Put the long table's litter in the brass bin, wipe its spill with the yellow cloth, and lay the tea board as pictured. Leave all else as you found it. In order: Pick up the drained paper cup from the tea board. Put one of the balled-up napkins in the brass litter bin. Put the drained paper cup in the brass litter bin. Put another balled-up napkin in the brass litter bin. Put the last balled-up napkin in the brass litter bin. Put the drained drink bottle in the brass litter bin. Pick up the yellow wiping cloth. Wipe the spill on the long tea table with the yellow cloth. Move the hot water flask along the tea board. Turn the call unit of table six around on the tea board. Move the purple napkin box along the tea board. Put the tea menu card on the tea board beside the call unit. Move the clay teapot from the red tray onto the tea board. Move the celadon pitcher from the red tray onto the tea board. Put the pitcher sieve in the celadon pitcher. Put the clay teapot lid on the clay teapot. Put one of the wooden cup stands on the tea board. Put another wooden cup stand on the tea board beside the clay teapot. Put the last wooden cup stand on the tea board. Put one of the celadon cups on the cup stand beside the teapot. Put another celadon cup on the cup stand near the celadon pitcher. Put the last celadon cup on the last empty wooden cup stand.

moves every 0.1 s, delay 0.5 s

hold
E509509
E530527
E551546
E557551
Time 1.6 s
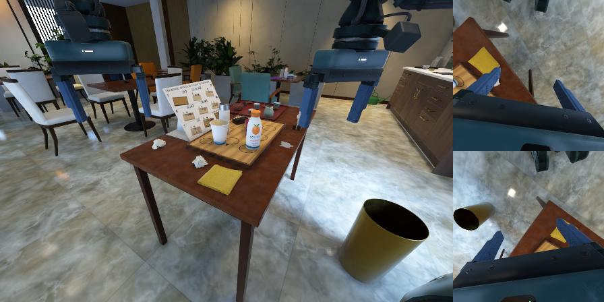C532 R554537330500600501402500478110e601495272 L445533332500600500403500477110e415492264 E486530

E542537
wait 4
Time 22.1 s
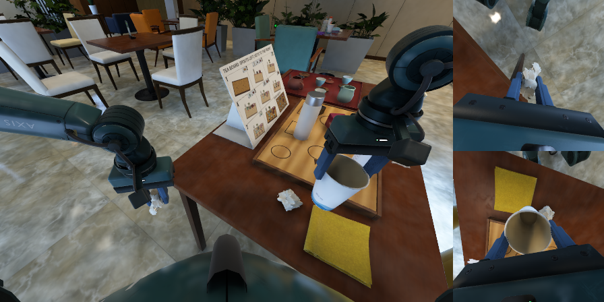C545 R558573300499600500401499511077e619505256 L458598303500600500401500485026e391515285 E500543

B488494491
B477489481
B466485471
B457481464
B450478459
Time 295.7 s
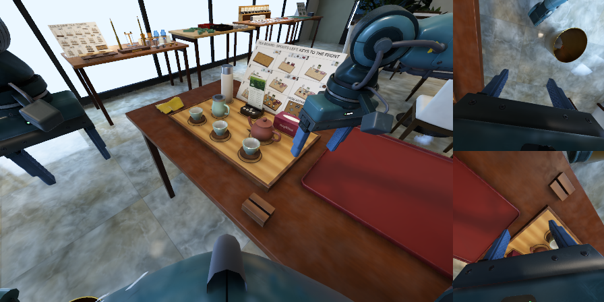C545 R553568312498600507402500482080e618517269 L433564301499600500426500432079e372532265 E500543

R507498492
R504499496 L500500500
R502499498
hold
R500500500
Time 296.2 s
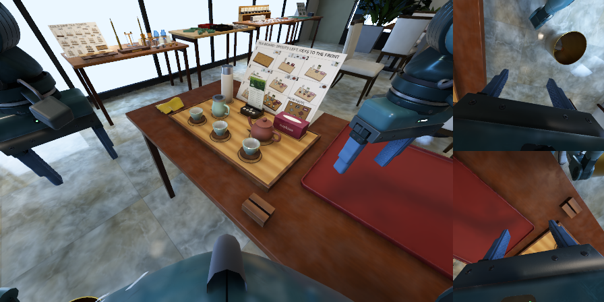C545 R565564299499600501402499482080e626522256 L436563301500600500426500432079e373531267 E500543

hold
hold
hold
hold
hold
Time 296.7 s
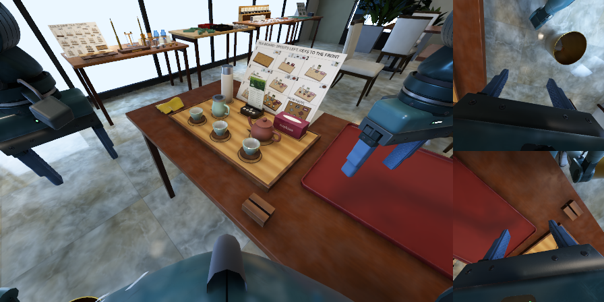C545 R566563297499600500402499482080e627523255 L436563301500600500426500432079e373531267 E500543

hold
hold
hold
hold
hold
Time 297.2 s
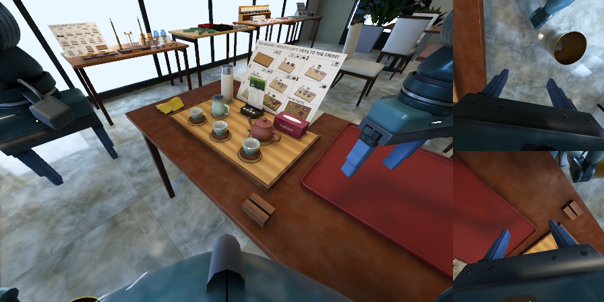C545 R566563297499600500402500482080e627523255 L436563301500600500426500432079e373531267 E500543

hold
hold
hold
hold
hold
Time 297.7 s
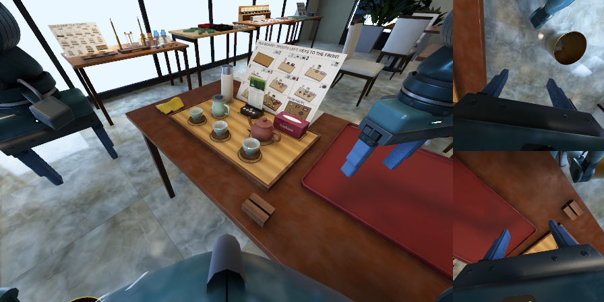C545 R566563297499600500402500482080e627523255 L436563301500600500426500432079e373531267 E500543

done
